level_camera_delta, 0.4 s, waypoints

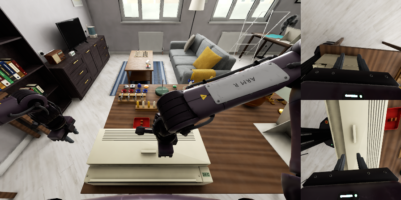R 52 459 159, 0 100 0, 0 0 100, 36. L -422 539 248, 0 100 0, -1 0 100, 40. Base. Head 0 45. Camera 752, 0 71 70, 100 0 0

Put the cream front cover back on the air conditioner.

done
